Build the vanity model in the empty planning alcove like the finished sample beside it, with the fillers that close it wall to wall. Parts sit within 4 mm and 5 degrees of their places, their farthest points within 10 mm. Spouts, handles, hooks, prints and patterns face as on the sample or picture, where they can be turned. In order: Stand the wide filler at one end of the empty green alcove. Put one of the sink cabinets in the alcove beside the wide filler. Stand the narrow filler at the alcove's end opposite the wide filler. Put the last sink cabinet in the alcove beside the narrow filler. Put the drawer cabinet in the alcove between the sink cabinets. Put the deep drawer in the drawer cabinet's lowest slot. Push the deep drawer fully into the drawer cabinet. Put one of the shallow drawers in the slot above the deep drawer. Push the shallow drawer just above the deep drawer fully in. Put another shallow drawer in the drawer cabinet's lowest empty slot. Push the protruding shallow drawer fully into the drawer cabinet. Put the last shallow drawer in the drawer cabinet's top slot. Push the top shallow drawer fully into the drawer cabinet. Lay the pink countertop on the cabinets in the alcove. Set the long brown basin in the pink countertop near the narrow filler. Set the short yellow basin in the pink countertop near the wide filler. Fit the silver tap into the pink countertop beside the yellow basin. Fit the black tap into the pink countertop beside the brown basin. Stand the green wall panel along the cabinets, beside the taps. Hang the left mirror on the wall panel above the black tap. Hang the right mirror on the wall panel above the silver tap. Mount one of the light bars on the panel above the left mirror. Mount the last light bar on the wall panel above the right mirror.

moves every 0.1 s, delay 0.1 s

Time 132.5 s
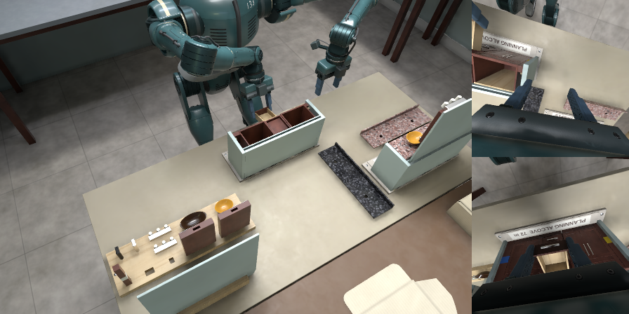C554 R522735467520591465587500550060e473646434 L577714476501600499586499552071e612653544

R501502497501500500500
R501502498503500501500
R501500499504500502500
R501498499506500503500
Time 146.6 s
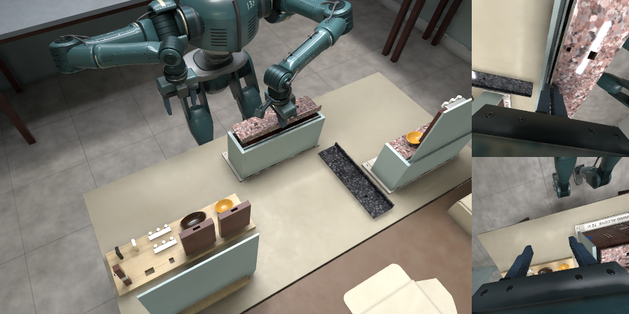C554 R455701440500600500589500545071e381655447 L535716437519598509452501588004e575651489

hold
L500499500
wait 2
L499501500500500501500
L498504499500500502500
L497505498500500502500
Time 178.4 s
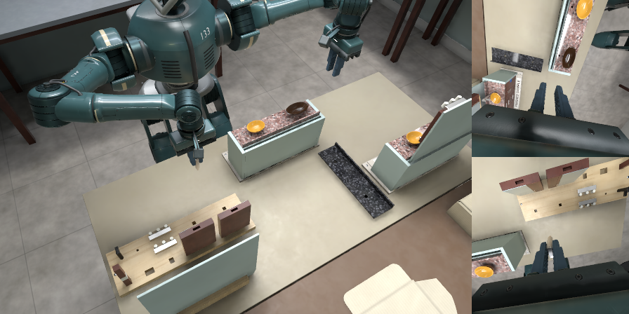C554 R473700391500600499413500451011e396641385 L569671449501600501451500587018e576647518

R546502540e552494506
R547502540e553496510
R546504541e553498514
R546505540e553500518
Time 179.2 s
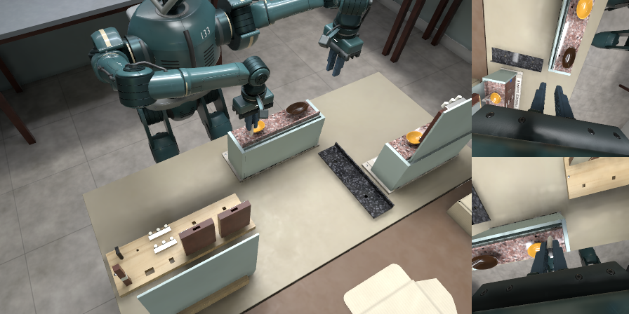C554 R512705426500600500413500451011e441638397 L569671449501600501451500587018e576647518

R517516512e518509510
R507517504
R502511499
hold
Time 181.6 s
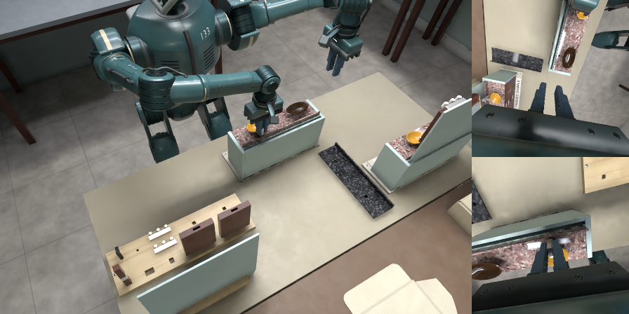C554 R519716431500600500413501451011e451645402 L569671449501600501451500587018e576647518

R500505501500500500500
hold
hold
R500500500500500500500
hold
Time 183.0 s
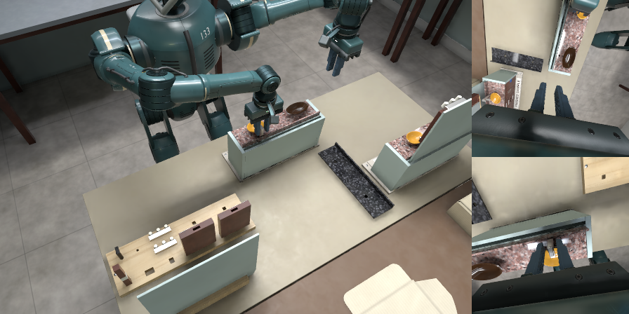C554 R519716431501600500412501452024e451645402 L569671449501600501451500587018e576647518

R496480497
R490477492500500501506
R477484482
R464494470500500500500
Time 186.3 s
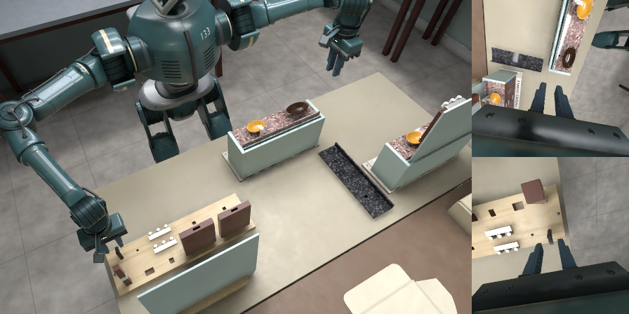C554 R411739340500600499412500452030e361663391 L569671449501600501451500587018e576647518

R500520499
R500520500
R500519500
R500516500
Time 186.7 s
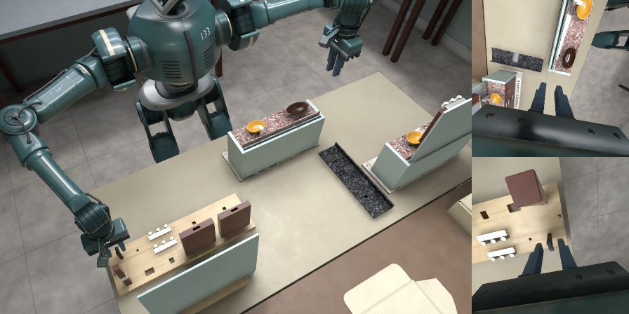C554 R411747340500600499412500452030e362666390 L569671449501600501451500587018e576647518

R500509500
R500503500
hold
R500500500500500500478
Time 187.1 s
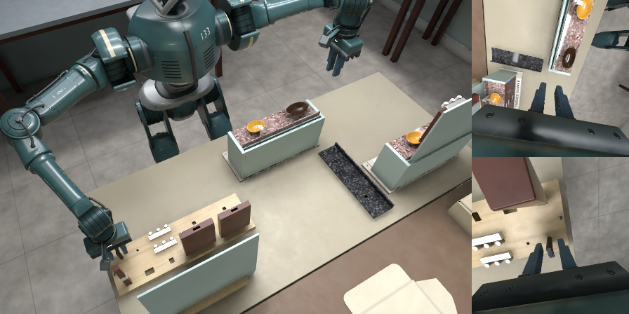C554 R412751340500600499412500452030e363667389 L569671449501600501451500587018e576647518

hold
hold
hold
hold
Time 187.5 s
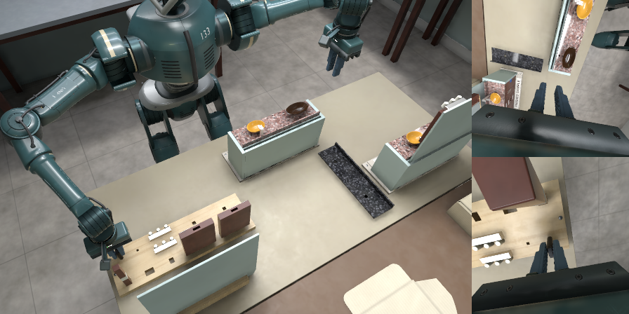C554 R412751340500600499412500452012e363667389 L569671449501600501451500587018e576647518

hold
R499500500500500500496
R499500500500500500504
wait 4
R500493500
R500487502
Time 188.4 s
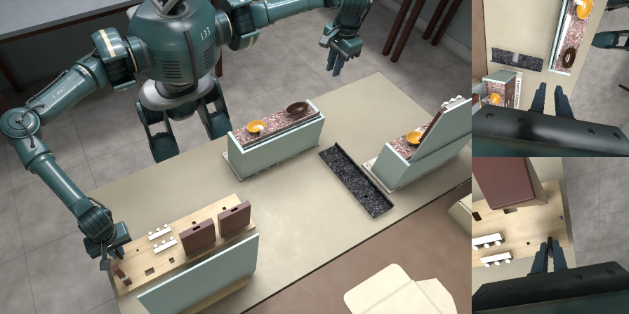C554 R412751340501600499413500452011e363667390 L569671449501600501451500587018e576647518

R500484510
R499485522
R499483536
R499480546
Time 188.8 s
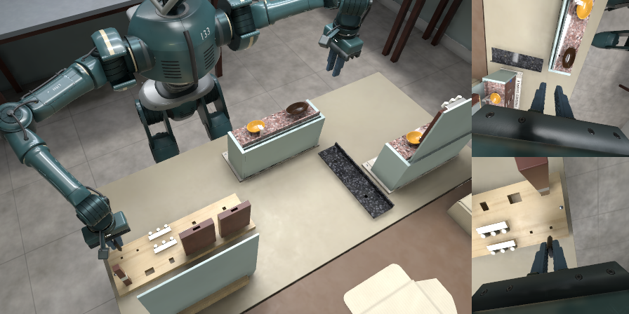C554 R411744346500600499412500452011e359665392 L569671449501600501451500587018e576647518

R498480549
R498482546
R499486536
R500490524
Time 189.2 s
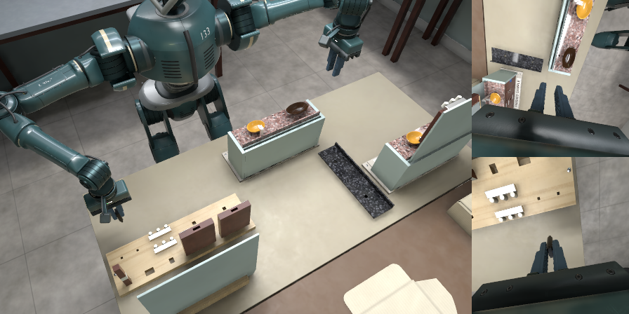C554 R410736366500600499412500452011e347665402 L569671449501600501451500587018e576647518

R500495511
R500499503
hold
hold
hold
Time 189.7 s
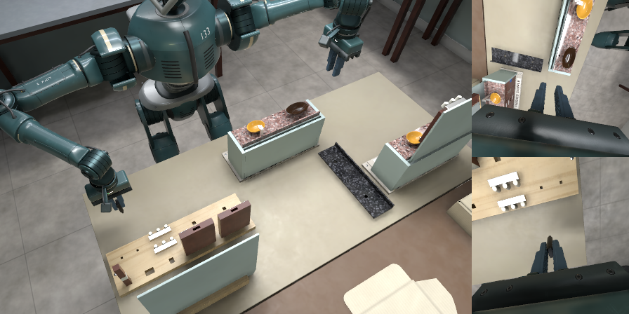C554 R410734371500600499412500452011e344666405 L569671449501600501451500587018e576647518

R500500500
hold
R499500500
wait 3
B500500504
B499500515
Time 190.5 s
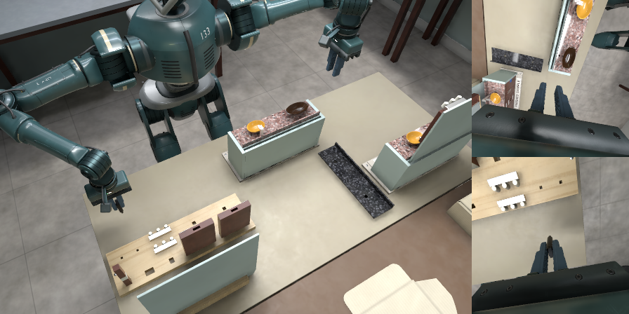C554 R410734371500600499412500452011e344666405 L569671449501600501451500587018e576647518

B498501530
B497501545
B496501557
B496501565
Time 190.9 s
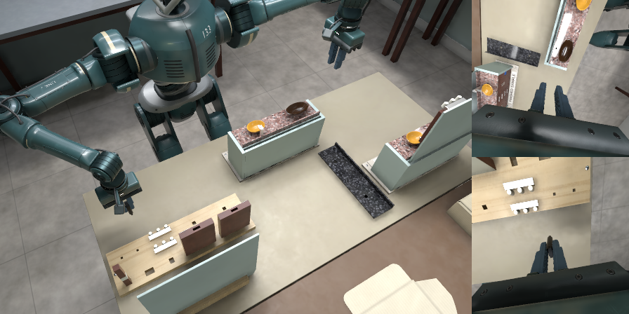C554 R420734369500600499417500445011e352666398 L572671460501600501444500583018e574647529

R500500500 B496501569
B496501570
B496501566
B496501557
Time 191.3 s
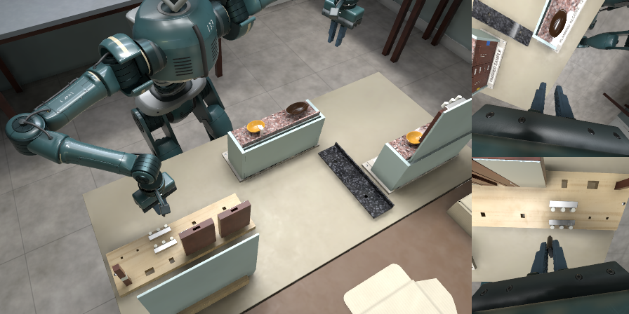C554 R446734368500600499430500429011e373666382 L576671488501600501428500570018e564647557

B497501546
B498501533
B499501517
hold
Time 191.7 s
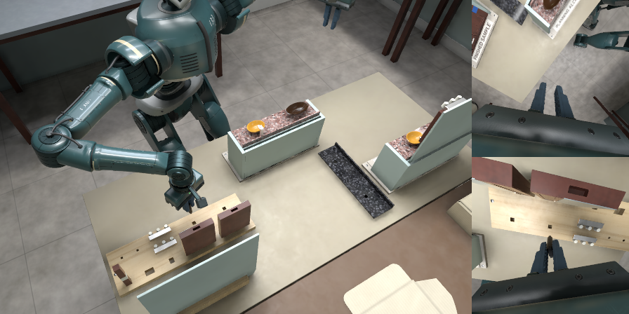C554 R464734371500600499441500419011e390666374 L576671509501600501419500559018e553647575

hold
hold
hold
hold
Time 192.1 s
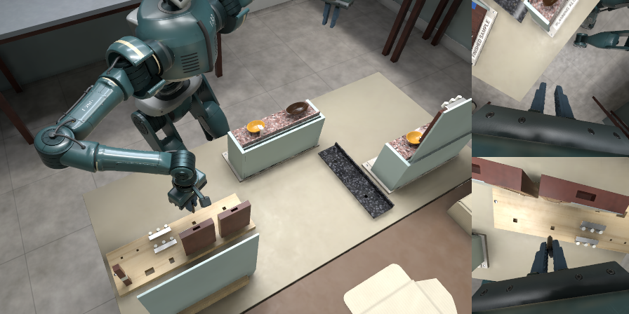C554 R465734371501600499441500419011e391666374 L576671509501600501419500558018e553647575

R505492505
R512482510
R520470517
R526461523
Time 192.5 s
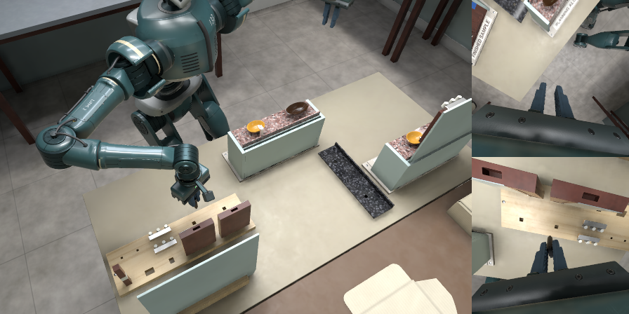C554 R468729374501600499441500419011e393665373 L576671510501600501419500558018e553647575

R530456526
R532456528
R534460530500502500500e540473496
R537466533500504500500e545472499
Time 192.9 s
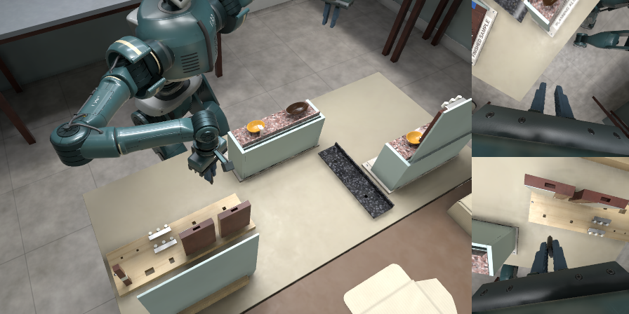C554 R482710386501600499441500419011e406658370 L576671510501600501419500558018e553647575

R541474536501507500500e550475502
R544483538501509500500e554479506
R546491539500511499500e555482510
R546497540500512499500e556486515
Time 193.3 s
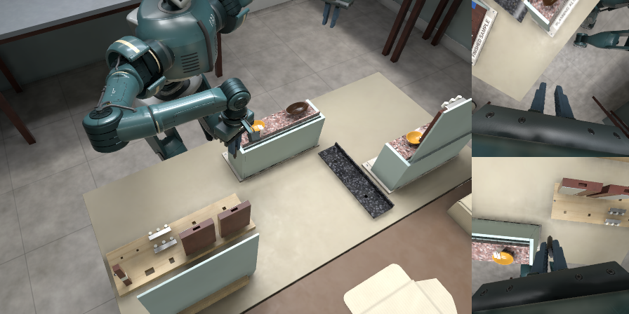C554 R499700402500600500432500426011e428646372 L576671510501600501419500558018e553647575

R546499541500513499500e556489519
R547500540500513499500e555492523
R547501540501512499500e553494527
R546503540501511499500e550497531
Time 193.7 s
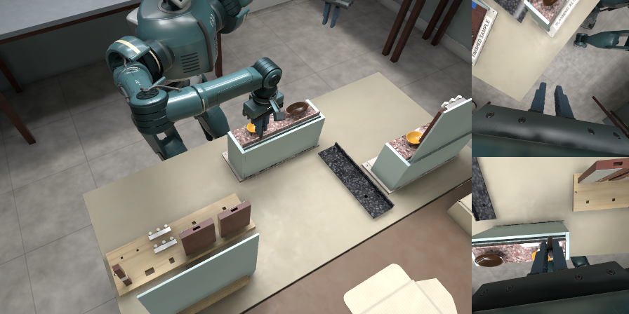C554 R519700420500600500420500441011e452641380 L576671510501600501419500558018e553647575

R547504540500509499500e548500535
R547505540500506500500
R546507540500504500500
R544510538
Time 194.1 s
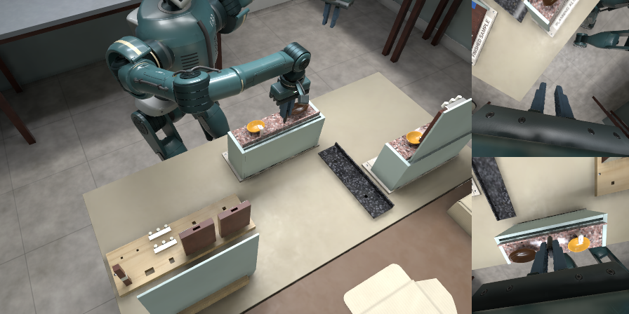C554 R539701438499600500413500451011e474641396 L576671510501600501419500558018e553647575

R538512531
R530514522
R518516511
R508517502
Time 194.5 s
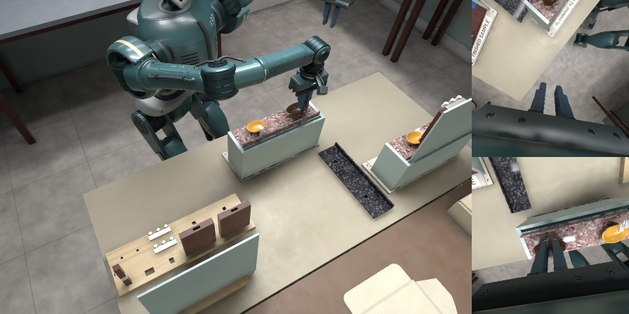C554 R554707451499600500412500452011e488647413 L576671510501600501419500558018e553647575

R503511498500500499500
R501505498
hold
hold
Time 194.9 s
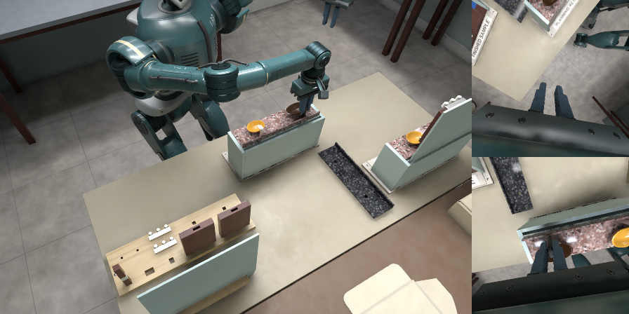C554 R555711451500600500412500452011e489650414 L576671510501600501419500558018e553647575

hold
R500501500
R499503500
R499505500500500499500
R500506500
R500506500
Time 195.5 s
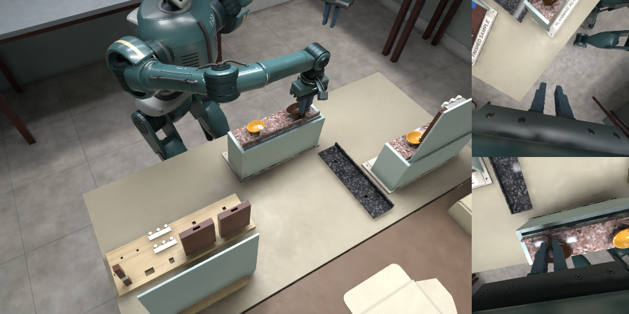C554 R555712451501600500412501452011e489650414 L576671510501600501419500558018e553647575

R500505500
R500506500
hold
hold
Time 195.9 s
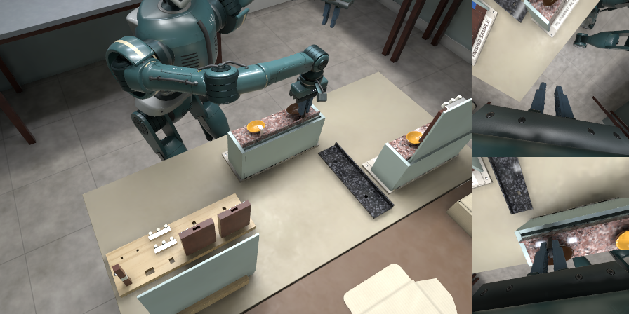C554 R555714451501600500412501452011e489651413 L576671510501600501419500558018e553647575

hold
R500504499
R501506499
R501508499
